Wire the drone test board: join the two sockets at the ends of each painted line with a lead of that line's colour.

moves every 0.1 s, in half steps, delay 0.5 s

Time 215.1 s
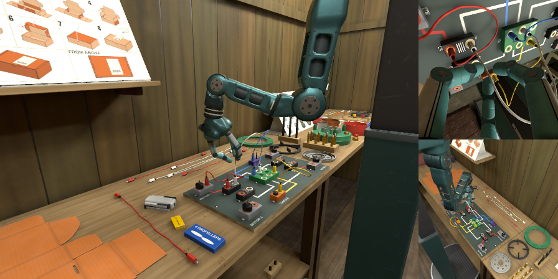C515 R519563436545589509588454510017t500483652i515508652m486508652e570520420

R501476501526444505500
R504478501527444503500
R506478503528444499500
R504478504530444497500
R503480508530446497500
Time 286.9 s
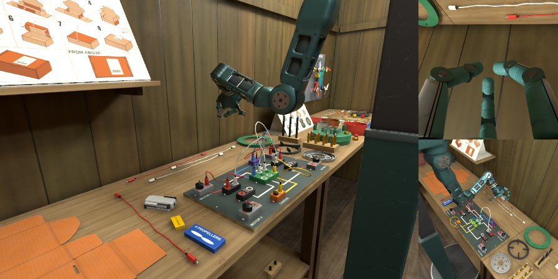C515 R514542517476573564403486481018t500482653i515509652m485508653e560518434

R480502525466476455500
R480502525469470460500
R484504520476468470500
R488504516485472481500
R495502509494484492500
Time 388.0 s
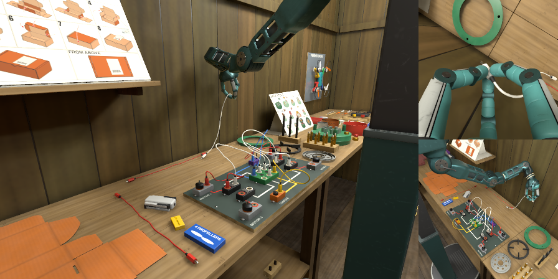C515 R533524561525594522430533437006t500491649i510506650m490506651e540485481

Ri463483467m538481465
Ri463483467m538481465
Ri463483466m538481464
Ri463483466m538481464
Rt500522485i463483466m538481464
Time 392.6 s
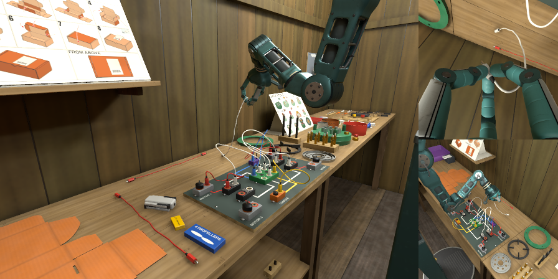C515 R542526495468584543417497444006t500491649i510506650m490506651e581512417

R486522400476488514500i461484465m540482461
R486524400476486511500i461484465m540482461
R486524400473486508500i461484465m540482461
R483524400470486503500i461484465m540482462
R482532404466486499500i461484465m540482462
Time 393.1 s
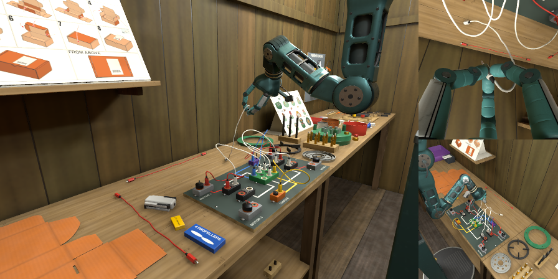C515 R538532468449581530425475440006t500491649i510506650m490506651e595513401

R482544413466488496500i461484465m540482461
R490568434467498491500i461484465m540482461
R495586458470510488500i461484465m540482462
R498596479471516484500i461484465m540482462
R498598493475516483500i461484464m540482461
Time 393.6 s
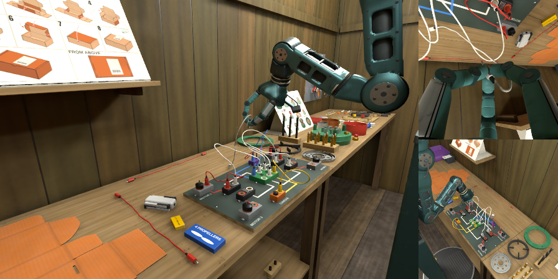C515 R534538442441580506434455440006t500491649i510506650m490506651e606512395

R500600500482512484500i461484465m540482461
R500600500490508488500i461484465m540482462
R500582500497502492500t500519488i461484465m540482462
R501558501498500496500i461484465m540482461
R501528501i461484465m540482461
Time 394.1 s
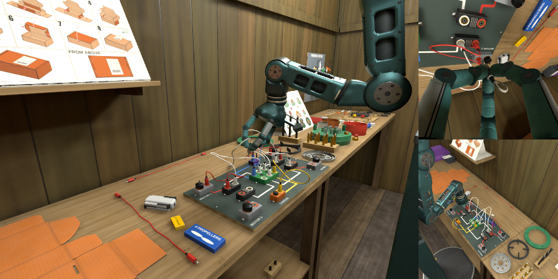C515 R532556426447583484429446455006t500491649i510506650m490506651e606512396

R500510500i461484465m540482461
R500500500i461484465m540482461
Ri461484464m540482461
Ri461484464m540482461
Ri461484464m540482461
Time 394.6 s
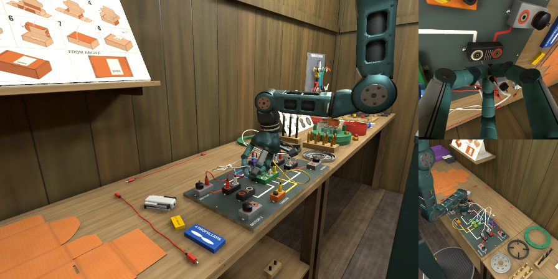C515 R532578426454586479422449464006t500491649i510506650m490506651e601513399

R500500500i461484464m540482461
R499502499503500497500i461484464m540482461
R499506499504500496500i461484464m540482461
R497508500i461484464m540482461
R500508500i461484464m540482461
R500508500i461484464m540482461
R500508500i460485464m540482461
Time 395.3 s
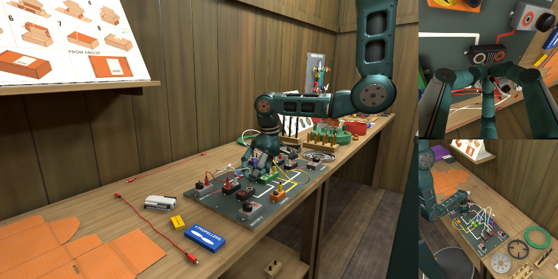C515 R532579426454586479421449464006t500491649i510506650m490506651e601513399

Ri460485464m540482461
R500502500i460485464m540482461
Ri460485464m540482461
Ri460485464m540482461
Ri460485464m540482461
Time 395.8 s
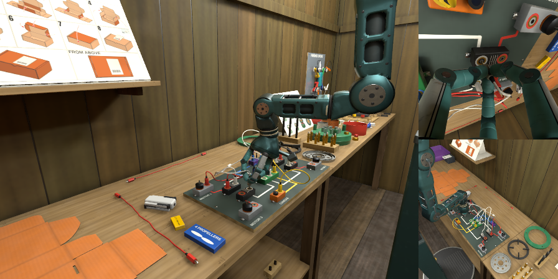C515 R531581426456587481421452463006t500491649i510506650m490506651e601513399

R499506499i460485464m540482461
R497510500i460485464m540482461
R497512500t500518489i460485464m540483461
R497514500i460485464m540483461
R497514500i460485464m540483462
R497518500i460485464m540483462
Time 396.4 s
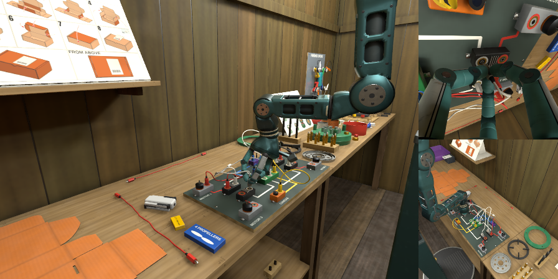C515 R532582426455587481421451463006t500491649i510506650m490506651e601513399

R496520499i461485465m540483463
R494522497i461485466m540483463
R494520497t500525482i465480468m535480467
R491524498
R491524498
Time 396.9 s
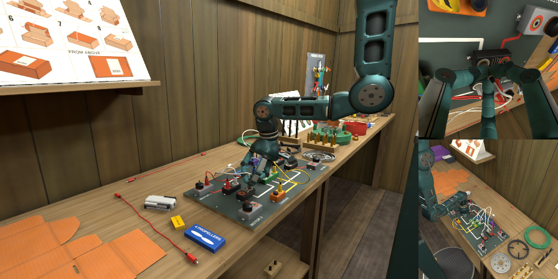C515 R531583426455587481421451463006t500491649i510506650m490506650e600513400

hold
hold
R496512499
R500502500
R500500500
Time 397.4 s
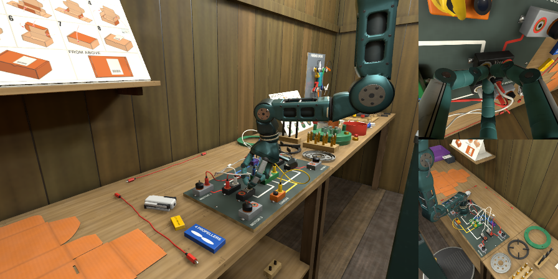C515 R532585426455587481421451463005t500492648i510506650m490506650e600513400

R500498500t500518489i472484478m529483477
Rt500506496i489494494m511494494
Rt500500499i499500500m500500499
Rt500499499i501500499m499500499
Ri500500499m500500499
Ri500500499
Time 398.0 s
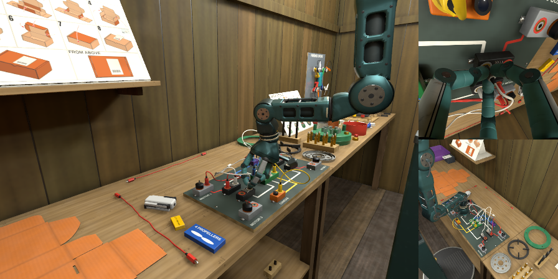C515 R532585426456587481421452463005t500492648i510506650m490506651e600513399

hold
R500498500
Ri499499500
R500494500
R500490500i498499499
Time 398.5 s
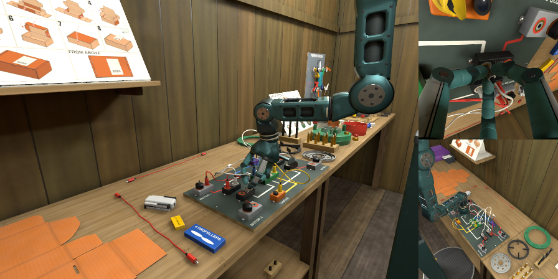C515 R532585426456587481421451463010t500490648i513507651m487507651e600513399

R500486500m502499499
R500486500t500502500
R500490500t500502499i498499499
Ri499500500m500500501
Ri501500500m499500500
hold
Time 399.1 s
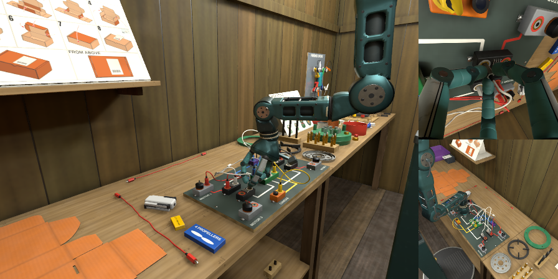C515 R532583426456587481421451463010t500490648i513507651m487507651e600513399

R499498499t500498500i503501500m498501500
R500480500t500491502i506503501m494504501
R500460500t500487504i506504502m493504502
R500444500t500491504i505503502
R500434500501500501500t500497503i500500501m501499501
R500430500505500507500t500501502i497498501
R500424500508500515500t500503501
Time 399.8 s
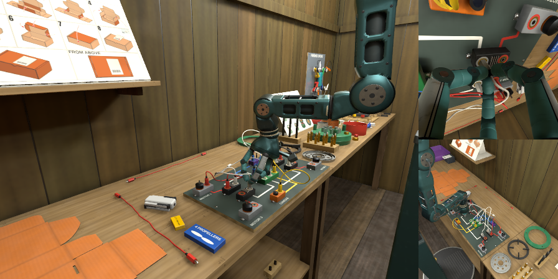C515 R532582426456587481421451463009t500490647i512507650m488507650e601513399

R500402500512498522500t500503499i497498498m504498498
R499376501517496526500t500509496i489494494m512493494
R496364510526490524500t500501500i500500501m500500501
R491372527536488523500i503502502
R480408563549492518500m494503503
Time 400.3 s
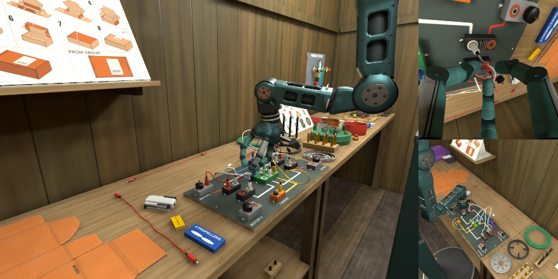C515 R532567426454587482421451463023t500479652i517510652m483510653e602513398

R467448598553498511500
R457488621549502494500
R453514631541506476500
R453538631534506460500
R454552624526504448500
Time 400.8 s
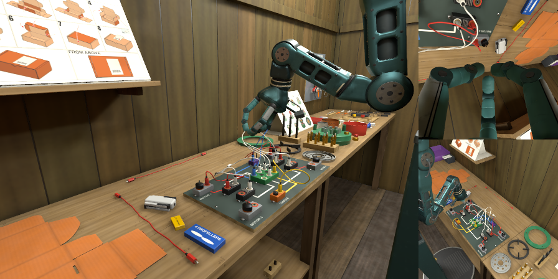C515 R531537429438578495435445448014t500484652i513507652m488507652e608512396

R456556612519502441500
R461554598513502439500
R471552579505500439500
R476550562500496441500
R481550545495490444500
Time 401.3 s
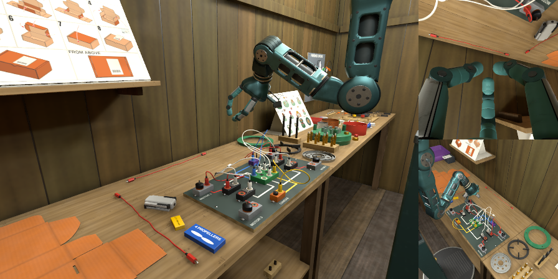C515 R521534458446580525431475432018t500483652i515509652m485509653e592514404

R484550532492486449500
R492546520491486459500
R496540510495486473500
R500524503495492487500
R500510500498496496500
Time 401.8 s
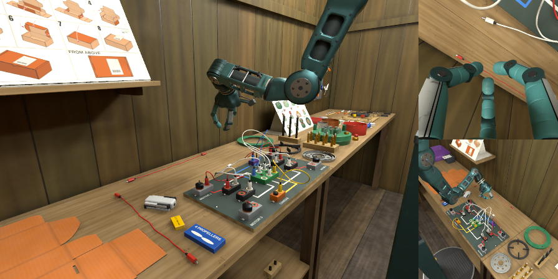C515 R514548481492594533430518431018t500483652i515509652m485509653e563507419

hold
hold
hold
R500508500e503510500
R500522500e503526500
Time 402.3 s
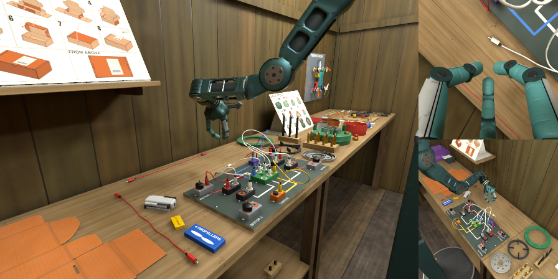C515 R512559486519594528446534423018t500483652i515509652m485509653e550499426

R501540499e503540500
R500552500e500544500
R500558500e499544501
R499552501e499544501
R500544500e500546500
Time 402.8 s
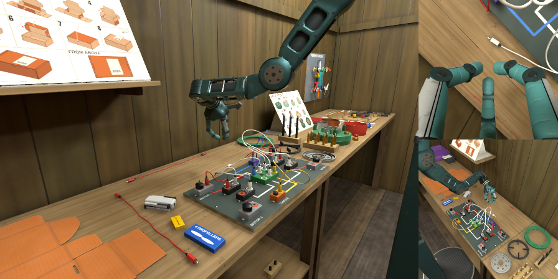C515 R512560486519594528447534422018t500483652i515509652m485509653e550500426

R500542500e500546500
R500542500e501546499
R500536500e503548500
R500518500e503534500
hold
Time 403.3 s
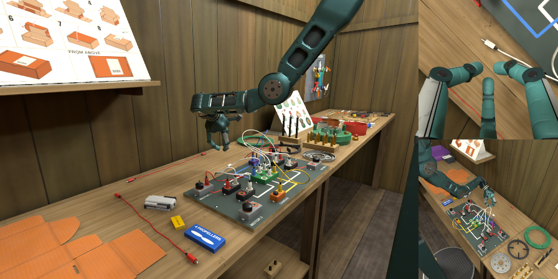C515 R512572486519594528447534422018t500483652i515509652m485509653e549510426

hold
hold
R500502500
hold
R516526509500498500500
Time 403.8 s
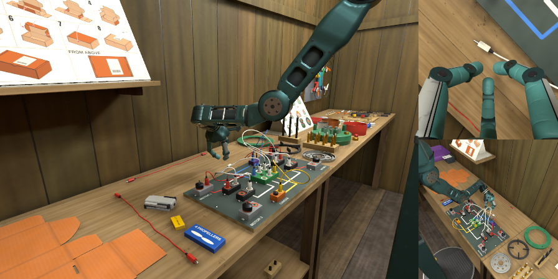C515 R512581486519594528447534422018t500483652i515509652m485509653e550522426

R538556518499494501500
R540564518
R525546512
R506526505
R500516500
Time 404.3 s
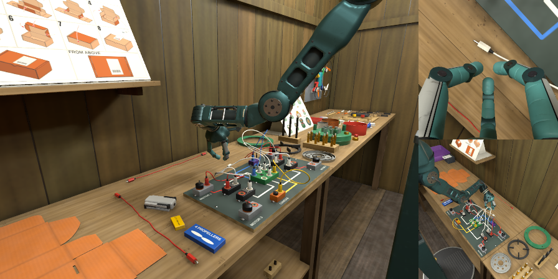C515 R512582486519594528447534422018t500483652i515509652m485509653e550522426

R500508503
R505508507
R509510511
R509510514t500500501m501499500
R507510510t500499501i496498500m505497500
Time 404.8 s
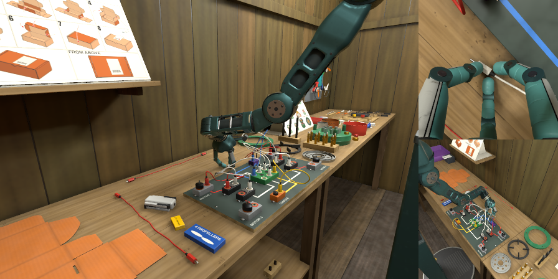C515 R519593490518594528449533421018t500483652i515509652m485509653e553523427

R507508507
R506508505t500500501i499500500m501499500
R507510507t500506498i494497497m506496496
R506508505t500506497i493496496m507496495
R506506503
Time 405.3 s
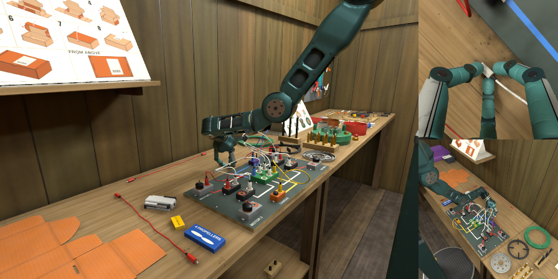C515 R520593492517594528449533421016t500484652i514508652m486508652e553523428

R504500501i493495496m508495496
R504492501t500504498i492495495m509494495
R501480501t500506498i491494495m510494495
R501468499i490494495m511493494
R500458500t500506498i489494494m512493493
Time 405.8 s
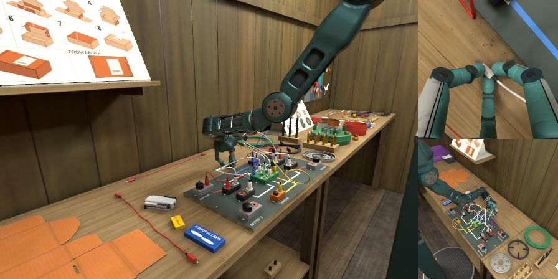C515 R520593493517594528449533421012t500486651i513507652m488507652e553523429

R501454499t500506497i488493493m513492492
R500464500i487492492m514492491
R500484500t500507497i486492492m515491491
Rt500508496i485492491m516491490
Ri484491490m517490489
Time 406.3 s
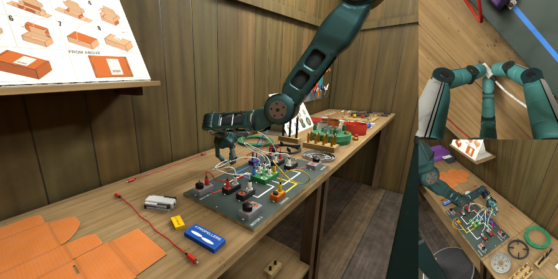C515 R521589493518594528449533421010t500488650i512507651m489507652e555524428

Rt500509495i483491489m518490488
R500494500t500510495i482490489m519489488
R500480500t500510494i481490488m520489487e500482500
R500464500t500511494i480489487m521489486e500464500
R500450500i479489486m522488485e500454500
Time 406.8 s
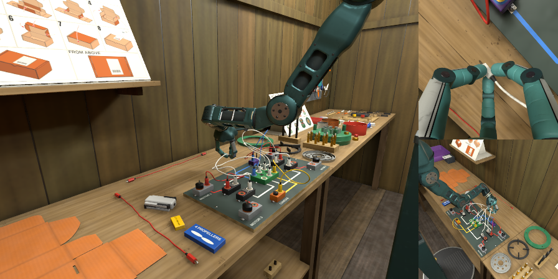C515 R521583493518594528449533421009t500489650i512507651m489506651e556525427

R501448499t500512493i478489485m523488484e501456499
R500452500t500513493i478488485m523487484e500456500
R500456500t500513492i477488484m524487483e500456500
R500456500t500514492i476487483m525487482e500456500
R500456500t500515491i475487482m526486480e500456500
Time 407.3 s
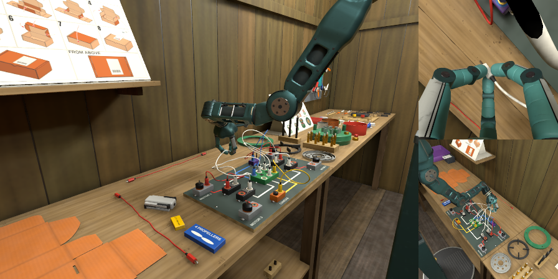C515 R521578493518594528449533421008t500489650i511507650m489506651e556522427

R500460500i474487481m527486480e499456501
R500472500t500516490i473486480m528485478e497456500
R500486500i472486480m529485478
Rt500517489i472486478m529485476
Rt500518489i471485478m530484476
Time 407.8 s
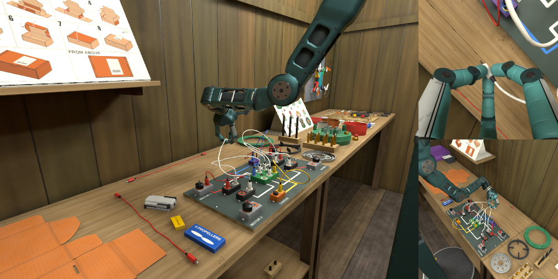C515 R521565493518594528449533421007t500490650i511506650m489506651e557510427

Ri470485477m531484475
Rt500519488i469484476m532484474
R501498499t500519487i468484474m532483472
R501488499502504507500t500520487i468484474m533483472
R501476499503508514500t500521486i467484472m534483470
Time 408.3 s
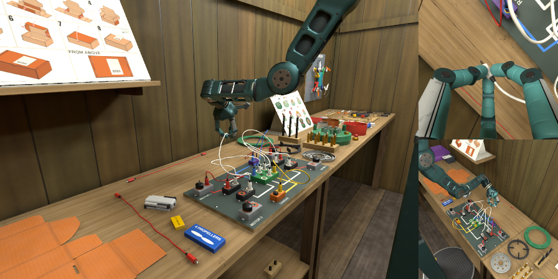C515 R521560493518594528449533421007t500490649i511506650m490506651e556502427

R504464498505512524500i466483471m535482469
R505458494507514531500t500522485i466483470m535482468
R511456488508514535500i465483469m536482467
R515458484508512535500t500523484i464482468m536481466
R517460475506510535500i464482468m537481466
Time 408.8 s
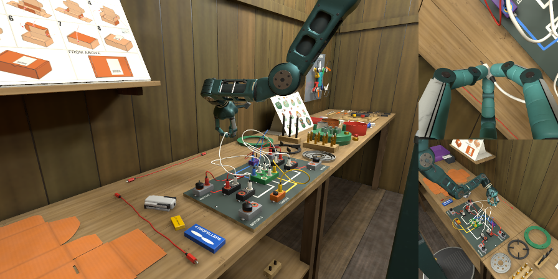C515 R521559492515595528446532422006t500491649i511506650m490506651e557503427

R523464467501508537500i464482468m537481466
R528466455499508537500i464483468m537482466
R536470446497508535500i464483468m537482466
R540474436494508536500i464483468m537482466
R545478427489506536500i464483468m537482466
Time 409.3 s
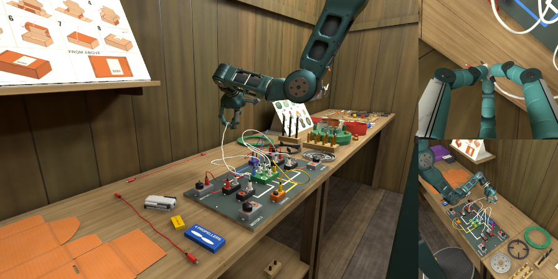C515 R522548490492594534431519430006t500491649i511506650m490506650e567508421

R551482419484508535500t500522485i464483468m537482466
R553488413480508531500i464483468m537482466
R553494413476510526500i464483468m537482466
R550500416471512520500i464483468m537482466
R540508430468514511500i464483468m537482466
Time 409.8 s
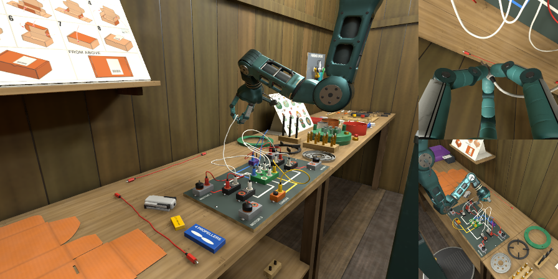C515 R530540477465587533424494436006t500491649i511506650m490506650e584513410

R530518446465514503500i464483468m537482466
R521530462465514500500i464483468m537482465
R516544471466516499500i464483468m537482465
R512558481467520500500i464483468m537482465
R509570487469522501500i463483467m537482465
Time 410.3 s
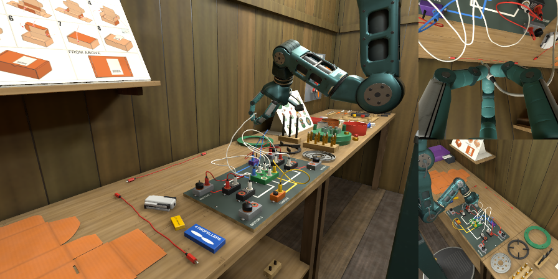C515 R543538454447582520423464447006t500491649i511506650m490506650e603512394

R507582493473524502500i463483467m537482465
R506592497477522501500i463483468m538482465
R503602500481514496500i463483468m538482465
R501600501484506494500t500521486i463483468m538482465
R500584500491502495500i463483468m538482465
